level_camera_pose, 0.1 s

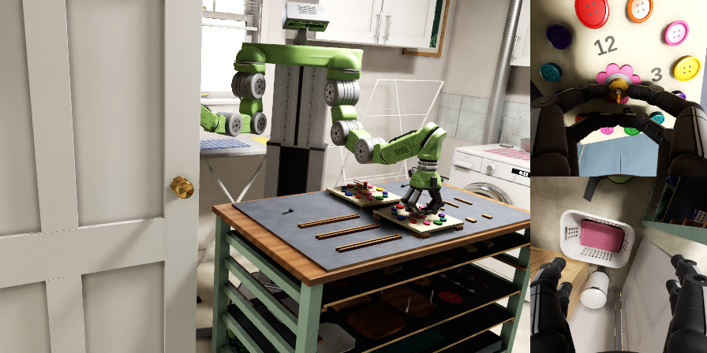R -296 442 1591, 0 100 0, 72 0 -69, 126, tips 18 -74 147, 18 74 147, -18 74 147, -18 -74 147. L 530 480 1339, 2 100 -7, 97 0 22, 17, tips 19 16 130, 18 -17 131, -18 -6 126, -18 6 126. Base. Camera 522, 2 27 96, 100 -6 0
R426610648500600500572500431126t500500500i500500500m500500500r500500500 L633620585502600493597500522017t500500500i500500500m500500500r500500500 B500500500

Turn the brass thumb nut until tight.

L631620585500600493600500496003t500488493i500522487m500509495r500491495
